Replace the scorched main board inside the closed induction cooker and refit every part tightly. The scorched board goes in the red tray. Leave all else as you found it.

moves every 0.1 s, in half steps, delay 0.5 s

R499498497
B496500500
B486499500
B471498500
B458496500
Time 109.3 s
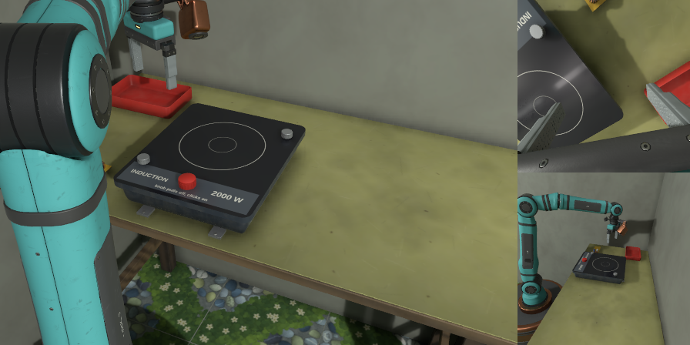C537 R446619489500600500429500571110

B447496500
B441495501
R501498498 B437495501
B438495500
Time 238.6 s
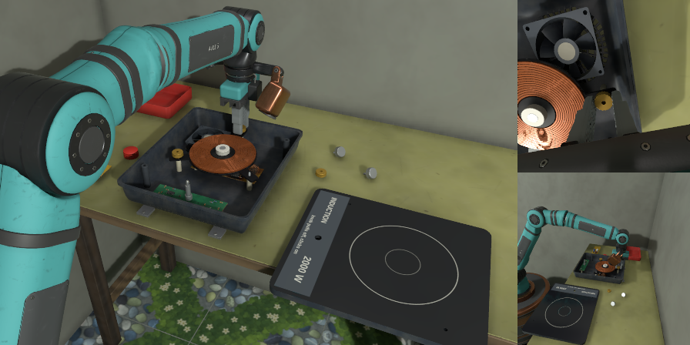C537 R491651492500600500529500596023

R501496498500368500500
R501496498500368500500
R501496498500368500500
R501496498500368500500
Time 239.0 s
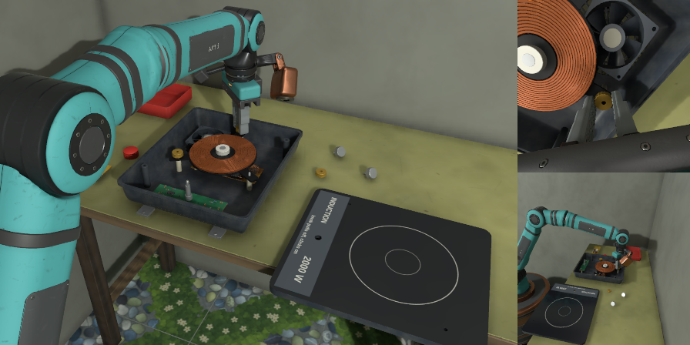C537 R491651492500600500450500586023

R501496498502368501500
R501496498502368501500
R501496498502368501500
R501496498500368500500
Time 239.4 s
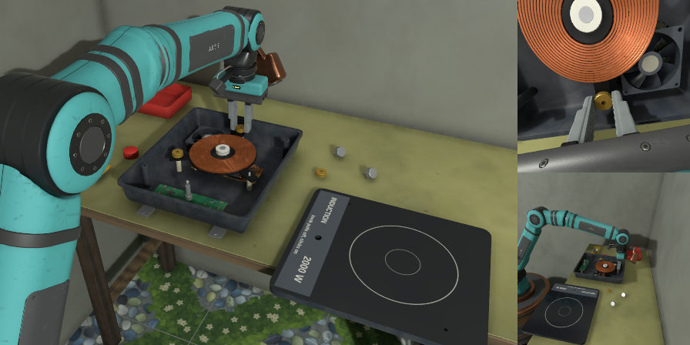C537 R491651492500600500401500512023

R501496498500368500500
R501496498500368500500
R501496498500368500500
R501496498500368500500
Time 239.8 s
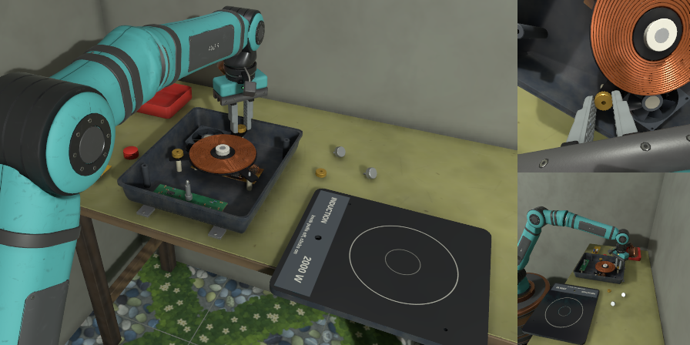C537 R491651492500600500417500444023

R501496498500368500500
R501496498500368500500
R501496498500372500500
R501496498500406500500
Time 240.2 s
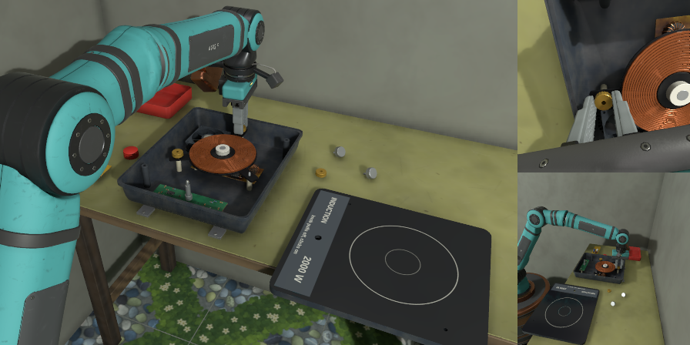C537 R491651492500600500494500400023

R501496498500450500500
hold
R501496498500496500500
hold
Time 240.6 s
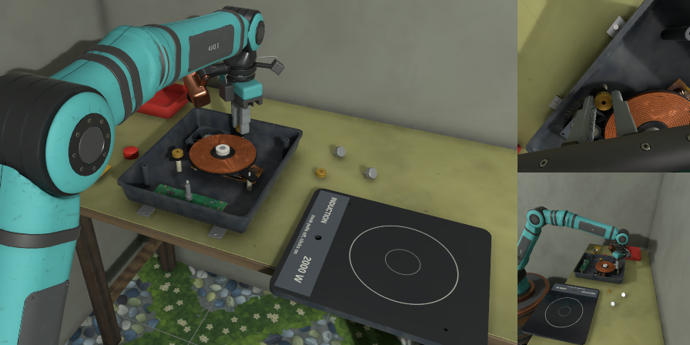C537 R491651492500600500568500427023

hold
R501496498500500500510
R501496498500500500508
hold
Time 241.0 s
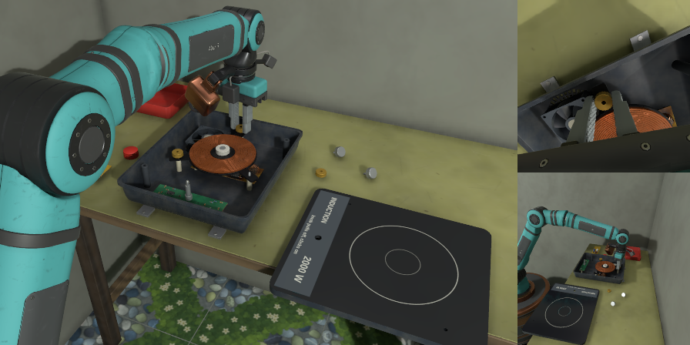C537 R491651492500600500583500444023

hold
R500496496500504500500
R499496497500538500500
R499498497500582500500
R501498498500616500500
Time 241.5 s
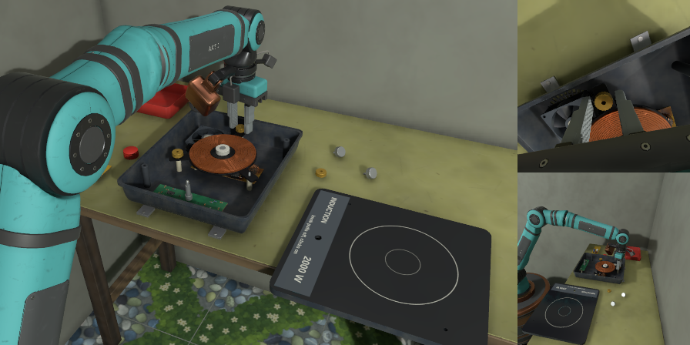C537 R491651492500600500583500444031

R501498498500628500500
R501496496500630500500
R499496497502630501500
R499496497503630499500
R499496497501632498500
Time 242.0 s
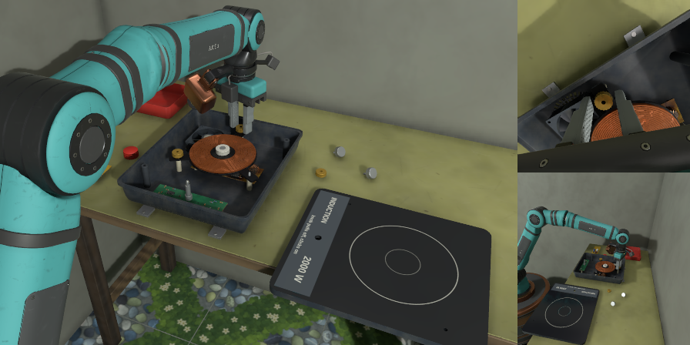C537 R491651492500600500562500422031

R501496498500632500500
R501498498500632500500
R501498496502630501500
R500496496500630500500
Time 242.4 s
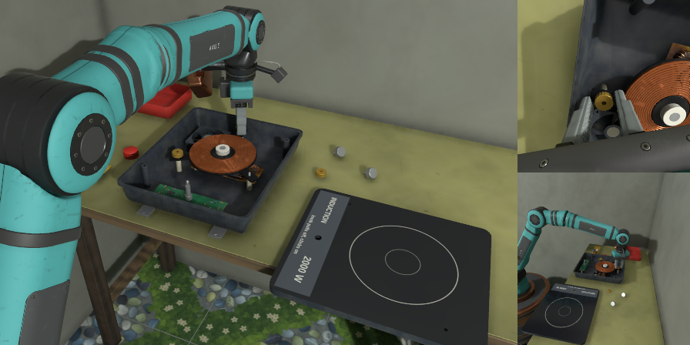C537 R491651492500600499497499400031

R499496497500630500500
R499496497501632498500
R499498497501632498500
R499496497501632498500
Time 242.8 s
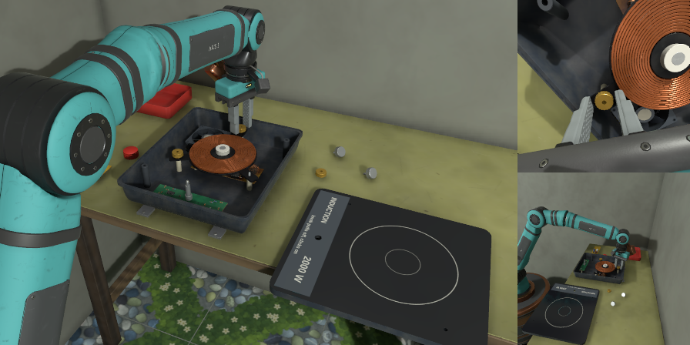C537 R491651492500600500418500442031

R501496498500630500500
R501496498500630500500
R501496498500630500500
R499496497500632500500
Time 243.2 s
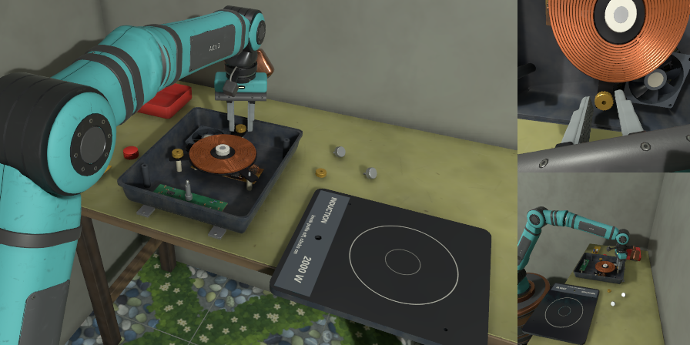C537 R491651492500600500400500509031

R499498497500632500500
R501498498500632500500
R501496498500630500500
R501496498500630500469
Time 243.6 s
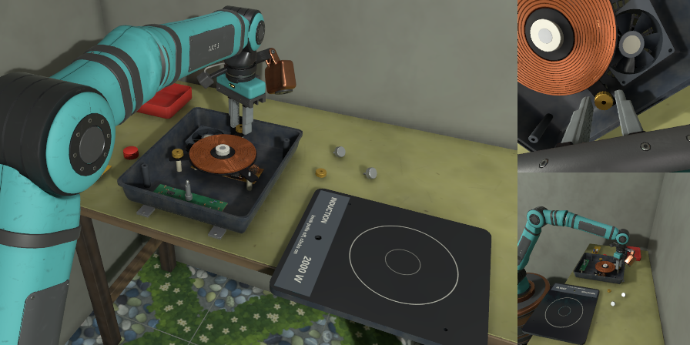C537 R491651492500600500447500585031

R499496497500602500500
R501498498500560500500
hold
hold
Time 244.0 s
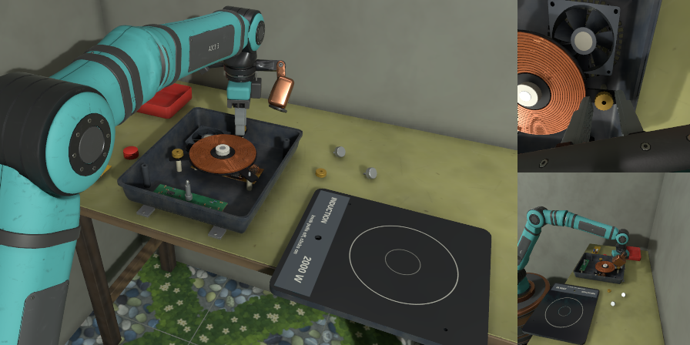C537 R491651492500600500526500597031

R501498498500470500500
R501496498500426500500
R501496498500388500500
R501496498500372500500
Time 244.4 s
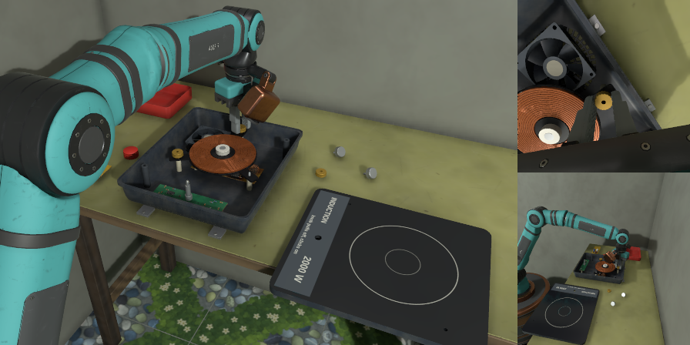C537 R491651492500600500573500568022

R499496497500370500500
R499496497500370500500
R499496497500370500500
R499496497500368500500
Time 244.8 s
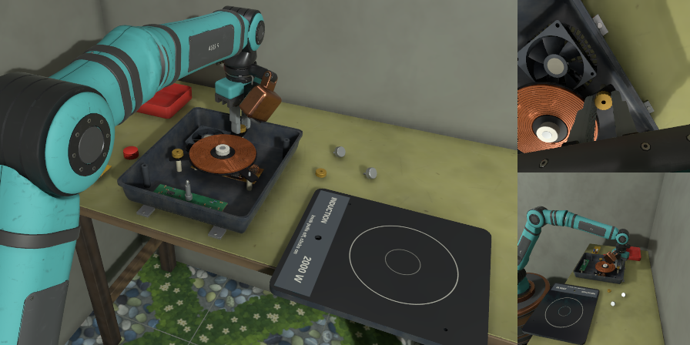C537 R491651492500600500554500584022

R499496497500368500500
R501496498500368500500
R501496496500368500500
R501496496500370500500
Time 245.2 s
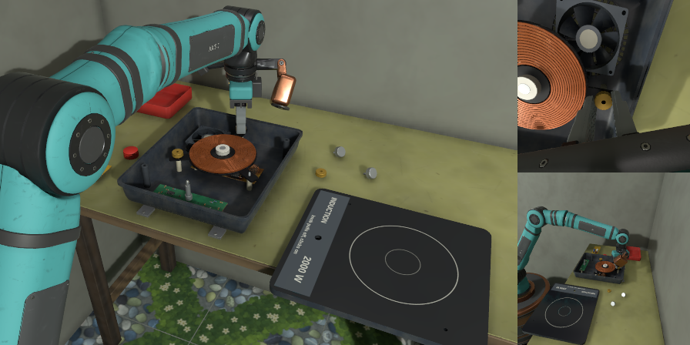C537 R491651492500600500476500597022

R501496496500370500500
R500496496500370500500
R499496497500368500500
R501496498500368500500
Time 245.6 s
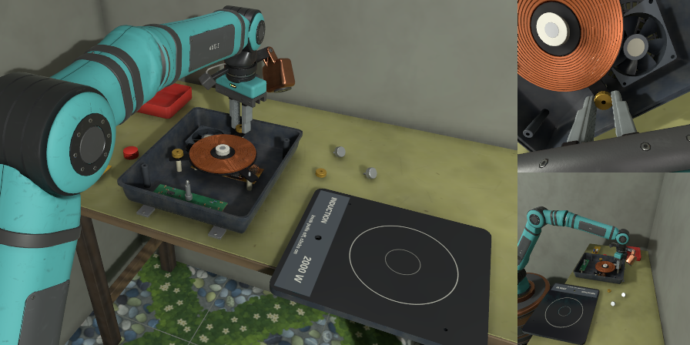C537 R491651492500600500413500549022

R501496496500368500500
R501496496500370500500
R501496496500370500500
R501496496500368500500
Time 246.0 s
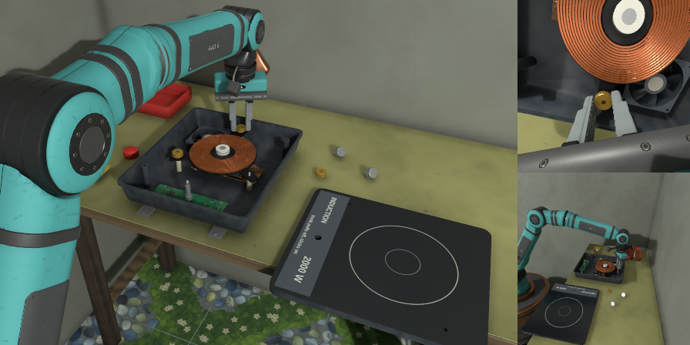C537 R491651492500600500405500470022

R501494496500368500500
R501494498500368500500
R501492498500370500500
R501492498500370500500
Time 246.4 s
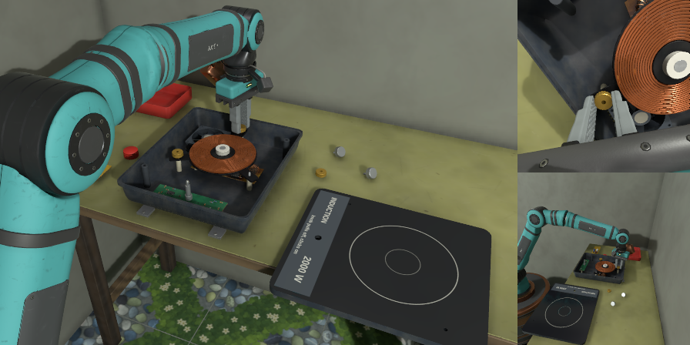C537 R491651492500600500448500415022

R501492498500390500500
R501494498500432500500
hold
hold
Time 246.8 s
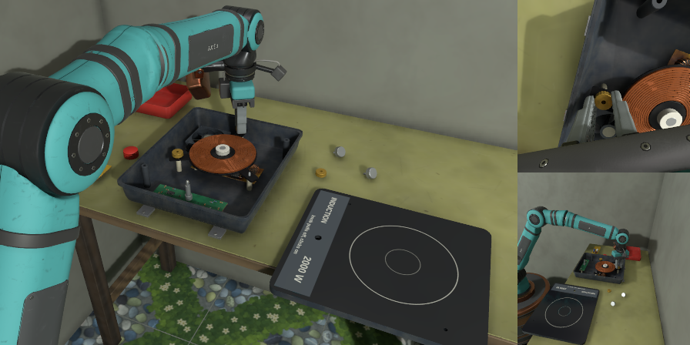C537 R491651492500600500526500404022

hold
R501482498500504500500
R503468499500512500500
R512456509500540500500
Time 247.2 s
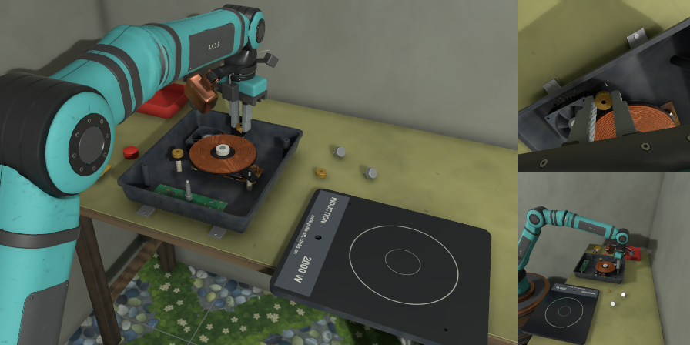C537 R491650492500600500582500443022

R520456519500568500500
R527468528500590500500
R530478532500596500500
R529486531501598498500
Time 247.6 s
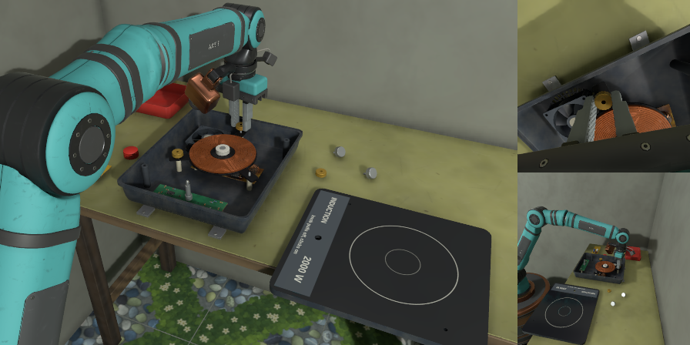C537 R491648492500600500581500441022

R527490528501598498500
R526494527503598499500
R526496526502598501500
R526500526502596501500
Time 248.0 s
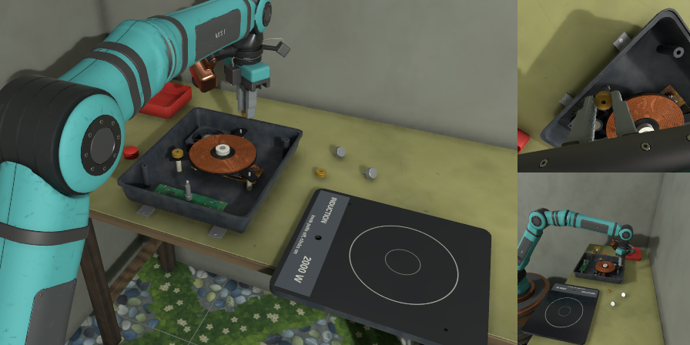C537 R495643496500600500551500414022

R526500526500596500500
R525504525501598498500
R525508525501598498500
R523514522501598498500
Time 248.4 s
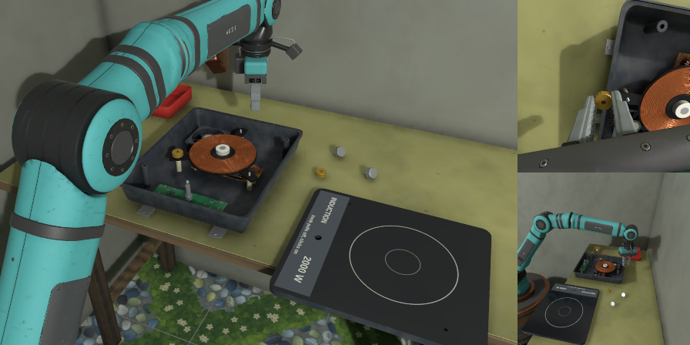C537 R501641502500600500485500401022

R522518522502598501500
R519526518502598501500
R517530516500598500500
R514536512500596500500
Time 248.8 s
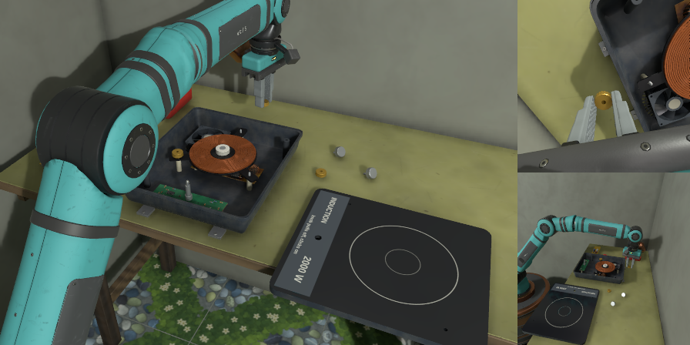C537 R505642507500600500437500423022

R512544509500594500500
R507554505501582498500
R502556501501566498500
R500548500501540498500
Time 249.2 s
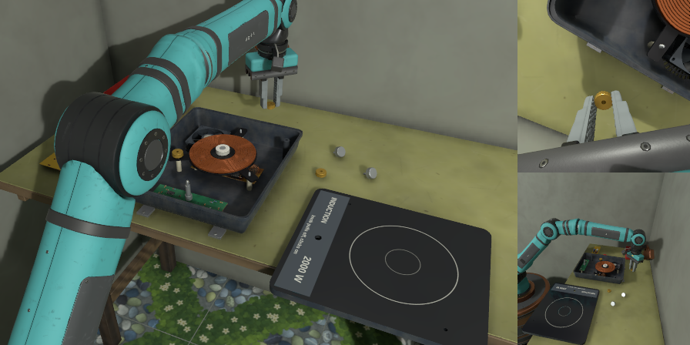C537 R509647511500600500402500480022

R499536497
R501518498
hold
hold
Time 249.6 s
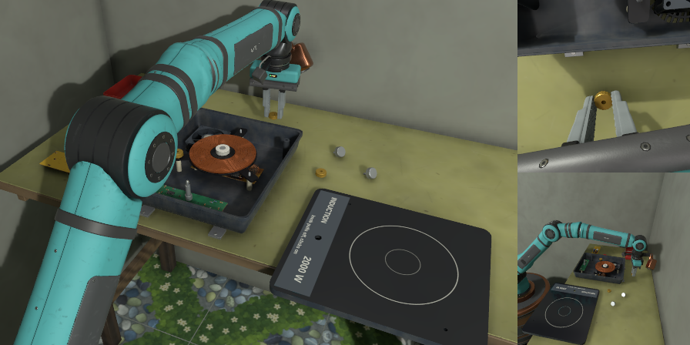C537 R511657513500600500405500532022

R501498498500500500510
hold
hold
hold
